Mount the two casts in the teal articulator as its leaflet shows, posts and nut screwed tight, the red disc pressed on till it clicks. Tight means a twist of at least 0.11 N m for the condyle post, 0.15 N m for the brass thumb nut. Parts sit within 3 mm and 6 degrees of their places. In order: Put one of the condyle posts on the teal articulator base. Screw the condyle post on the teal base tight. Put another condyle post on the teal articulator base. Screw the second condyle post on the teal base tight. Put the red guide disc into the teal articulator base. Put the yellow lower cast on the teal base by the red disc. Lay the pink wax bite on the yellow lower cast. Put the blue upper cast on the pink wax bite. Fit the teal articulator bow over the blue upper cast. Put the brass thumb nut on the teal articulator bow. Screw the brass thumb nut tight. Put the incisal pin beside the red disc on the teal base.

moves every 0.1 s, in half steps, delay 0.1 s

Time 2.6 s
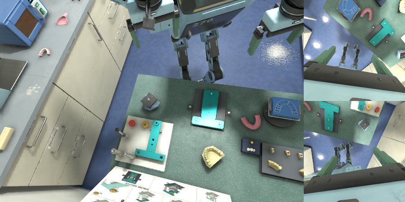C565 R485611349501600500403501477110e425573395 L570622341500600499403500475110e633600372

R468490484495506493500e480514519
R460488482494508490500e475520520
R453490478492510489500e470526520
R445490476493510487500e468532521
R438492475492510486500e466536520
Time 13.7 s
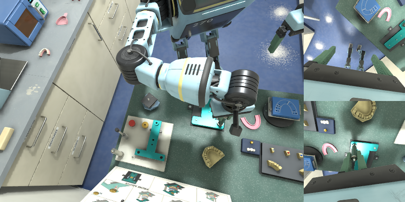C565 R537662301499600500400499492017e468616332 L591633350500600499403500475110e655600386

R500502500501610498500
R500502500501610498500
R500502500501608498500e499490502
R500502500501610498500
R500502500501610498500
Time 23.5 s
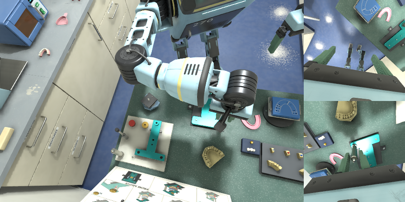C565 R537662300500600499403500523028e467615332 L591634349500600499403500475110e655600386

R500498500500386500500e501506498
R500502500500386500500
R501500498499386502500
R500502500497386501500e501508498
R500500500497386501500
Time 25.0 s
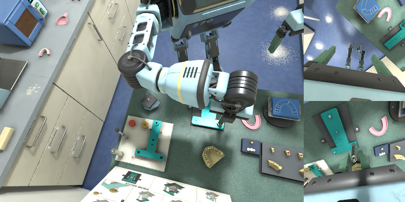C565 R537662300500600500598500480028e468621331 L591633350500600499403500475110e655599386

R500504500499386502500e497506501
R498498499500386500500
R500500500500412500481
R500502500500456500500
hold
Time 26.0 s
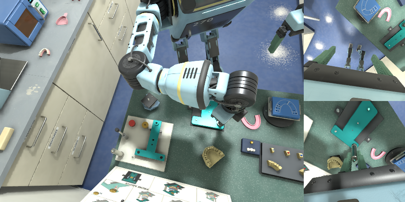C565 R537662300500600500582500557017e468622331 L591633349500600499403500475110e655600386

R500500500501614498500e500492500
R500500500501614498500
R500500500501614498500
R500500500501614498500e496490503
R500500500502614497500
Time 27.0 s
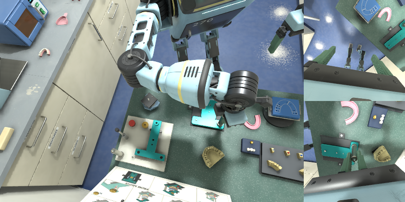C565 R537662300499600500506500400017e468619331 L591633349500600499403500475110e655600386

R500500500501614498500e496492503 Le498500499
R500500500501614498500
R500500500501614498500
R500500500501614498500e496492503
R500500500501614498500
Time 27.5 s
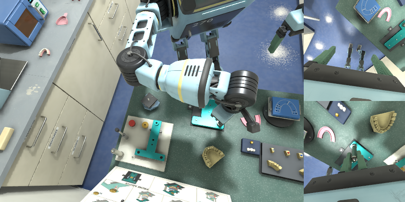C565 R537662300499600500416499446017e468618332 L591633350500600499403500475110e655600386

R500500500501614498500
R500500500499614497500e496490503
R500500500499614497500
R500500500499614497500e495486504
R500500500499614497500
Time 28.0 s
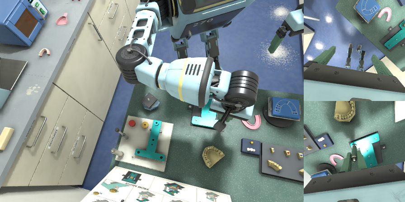C565 R537662300499600500412499547017e468615332 L591633349500600499403500475110e655600386

R500500500499614497500
R502500501500614496500
R502500501499588497500e496492503
R500500500499542497500
hold
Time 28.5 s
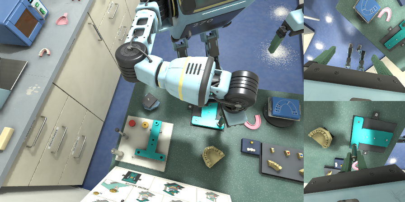C565 R537662300499600500493500600017e468612333 L591633349500600499403500475110e655600386

hold
hold
R500500500498500499511
hold
hold
R500500500
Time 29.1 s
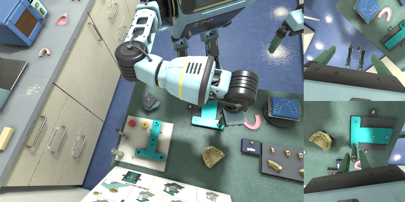C565 R537662300500600499495501600028e467612333 L591633350500600499403500475110e655600386

R500500500501476498500
R500500500500430500500
R500500500499398502500e501508498
R502500501499388502500
R500500500500386500500e501506498
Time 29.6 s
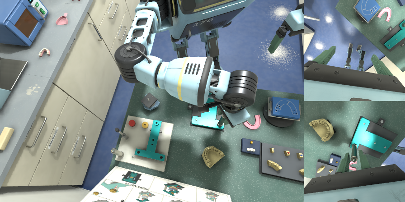C565 R537662300500600499453500588028e467614333 L591633349500600499403500475110e655600386

R500500500500386500500
R498500499497386501500
R500500500497386501500e501506498
R500500500499386502500
R500500500499386502500
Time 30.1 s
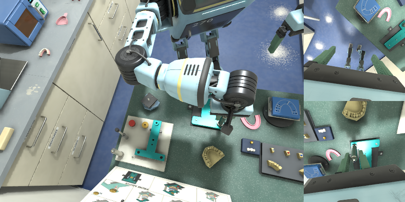C565 R537662300500600499400500502028e467616332 L591633349500600499403500475110e655600386

R500502500500386500500e501508498
R500500500500386500500
R500500500499386502500
R501500498497386501500e503502499
R501500498497386501500
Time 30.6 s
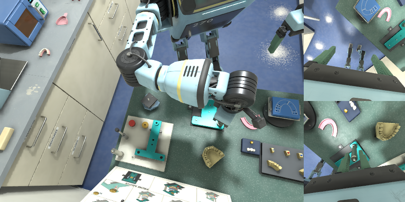C565 R537662300500600500449500414028e468619332 L591633349500600499403500475110e655600386

R498500499497386501500
R500502500499386502500
R500500500499388502500e500500500
R500500500499388502500
R500498500500386500500
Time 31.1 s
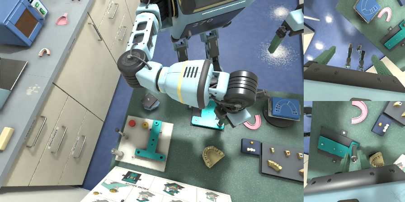C565 R537662300500600499550500413028e468620331 L591633349500600499403500475110e655600386

R500500500500386500500
R500500500497386501500e497502501
R500500500497386501500
R500500500499386502500
R500504500499386502500e504504497
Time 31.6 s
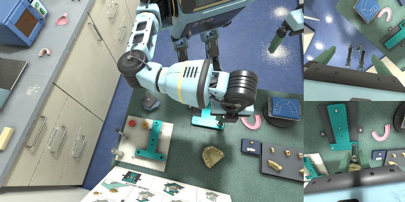C565 R537662300500600499600500501028e468621331 L591633349500600499403500475110e655599386

R501500498498386499500
R498498499500412500481
R500496500500456500500
hold
R498502499
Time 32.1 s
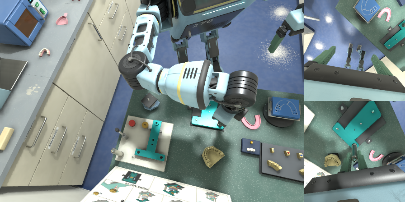C565 R537662300500600500567500574017e468623331 L591633350500600499403500475110e655601386

R498502499500526500500
R498502499500572500500e496490503
R500502500501604498500
R500502500501612498500
R500502500501612498500
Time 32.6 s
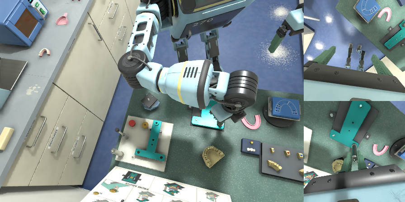C565 R537662300500600499592500538017e468621331 L591633350500600499403500475110e655600386

R500502500501614498500e497494501
R500502500501614498500
R500502500502614497500
R502502501502614497500e497496501
R502502501502614497500
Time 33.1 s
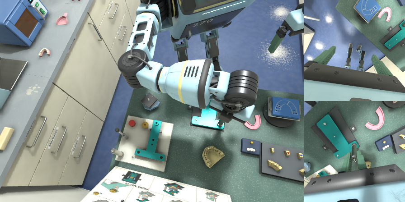C565 R537662300499600499572500430017e468620331 L591633350500600499403500475110e655600386

R502502501502614497500
R502502501500614496500e496494500
R503502499500614496500
R503502499500614496500
R503502499499614497500e495494502
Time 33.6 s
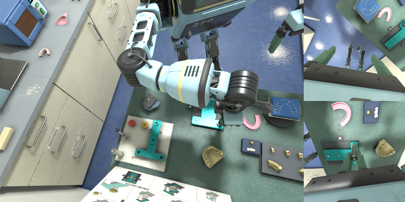C565 R537662300499600500475500403017e468619332 L591633350500600499403500475110e655600386

R503502499499614497500
R501502498499614497500e495492502 Le499498502
R501502498499614497500
R501502498499614497500e494492503
R501502498499614497500
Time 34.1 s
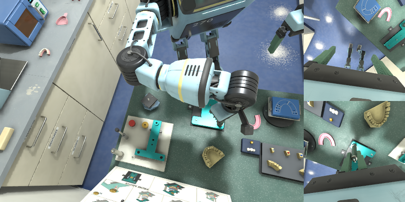C565 R537662300499600500406499465017e468617332 L591634350500600499403500475110e655600386

R501502498499614497500
R501502498499614497500e494492503
R500502500499614497500
R500504500499614497500e496490503
R500504500499614497500
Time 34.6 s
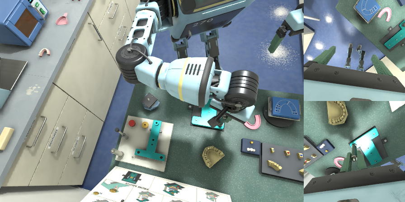C565 R537662300499600500423499564017e468615332 L591633350500600499403500475110e655599386

R500504500499612497500
R500504500499588497500e494492503
R500504500499544497500
hold
hold
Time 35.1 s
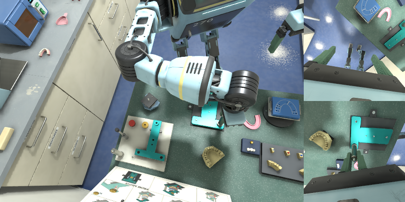C565 R537662300499600500495500600017e468612333 L591633350500600499403500475110e655600386

hold
R500500500500500500500
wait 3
R500500500500500500511
hold
hold
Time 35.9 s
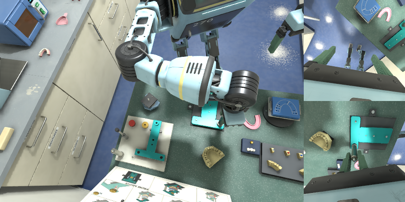C565 R537662300499600500496500600027e468612333 L591633350500600499403500475110e655600386

hold
R500500500498482499500
R500502500499442497500
R499502502500410500500
R500502500499396502500e498508499
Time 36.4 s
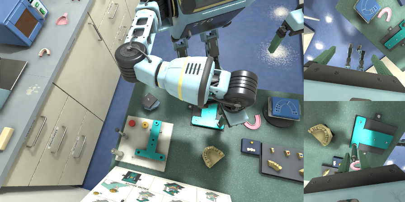C565 R537663300500600500468500595028e467613333 L591633350500600499403500475110e655600386

R500500500500394500500
R500500500500394500500
R500502500499394502500e500504500
R500500500497394501500
R500498500498394499500
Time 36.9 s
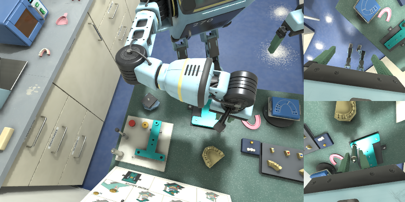C565 R537663300500600500403500526028e467616332 L591634349500600499403500475110e655600386

R500498500500396500500
R501502498499412502481e500504500
R501500498499450502500
R500500500
hold
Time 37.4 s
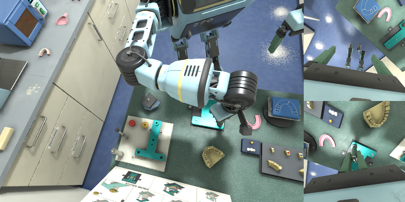C565 R537663300500600499410500457017e467617332 L591633350500600499403500475110e655599386

R500500500500514500500
R500500500501550498500
R500500500501578498500
R500500500501590498500e499492502
R500500500501592498500
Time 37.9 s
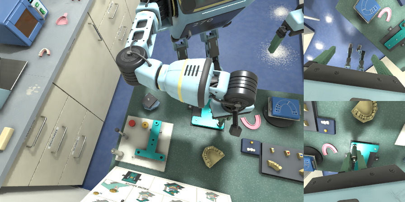C565 R537663300500600499400500504017e467616332 L591633349500600499403500475110e655600386

R502500501501592498500
R502500501502592497500e496492503
R502500501502594497500
R500500500502582497500
R500500500499546497500
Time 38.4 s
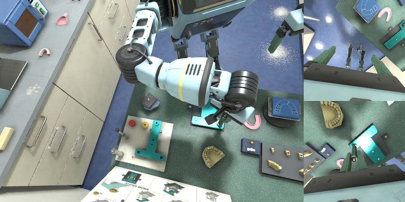C565 R537663301499600500435499576018e468615332 L591633350500600499403500475110e655600386

hold
hold
R498500499500502500521
hold
hold
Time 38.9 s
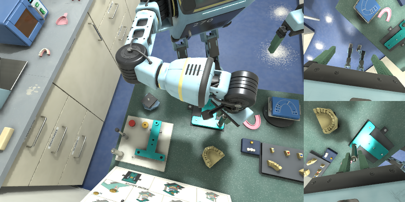C565 R537663300499600500439500580038e468615332 L591633349500600499403500475110e655600386

hold
hold
hold
R500488500
R497474501
R489450499
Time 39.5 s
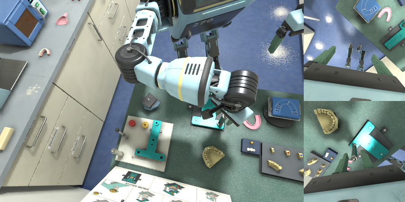C565 R537661300500600500440500580038e467614332 L591633349500600499403500475110e655600386

R476434494e486466513
R448430487500492500500
R421442481500484500500
R400468474500478500500
R390490471500472500500
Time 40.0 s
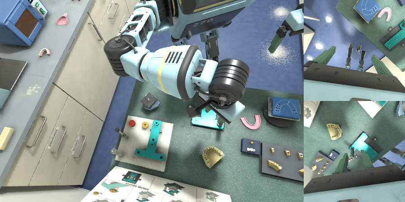C565 R524645297500600500434500575038e461608336 L591633350500600499403500475110e655600386

R389506470500468500500e427514524
R389510470499468502500e434514525
R388510472499466502500e441514524
R386512471499464502500e445516524
R387512469499464502500e448518528
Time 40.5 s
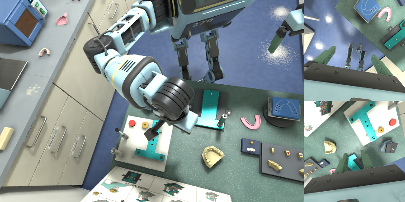C565 R491647288500600500413500549038e440613343 L591633350500600499403500475110e655600386

R389512470500464500500e457514524
R389510470500466500500
R386510471499466502500
R386512471499468502500
R390512471499472502500
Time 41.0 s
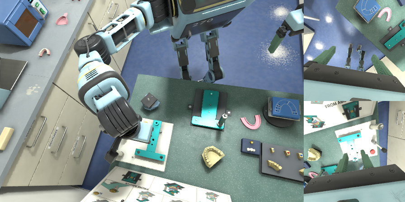C565 R460650280501600500402501519038e430617348 L591633350500600499403500475110e655600386

R402510475499478502500
R416508478499484502500e496498503
R441504483499488502500e501492503
R465502490
R484502496
